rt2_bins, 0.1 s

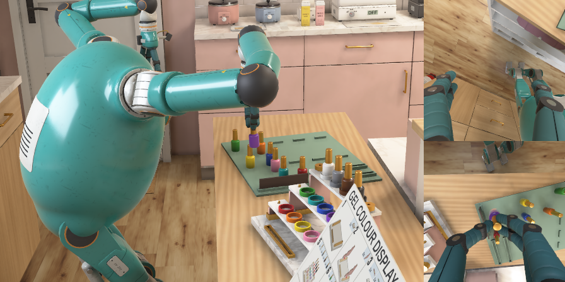R 344 -244 191, 3 6 -100, 39 92 7, 4, tips 0 -10 145, 12 11 147, -12 12 146. L 265 349 218, 0 0 -100, 0 -100 0, 126, tips 0 75 145, 12 -74 147, -12 -74 147. Base. Camera -430 -1718 750, 38 86 -34, 91 -42 -4

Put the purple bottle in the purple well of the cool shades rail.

0 125 106 130 129 128 133 255 128 127 128 128 129 128 128 128 128 128 128 128 128 128 128 0 128 128 128 128 128 128 128 128 128 128 128 128
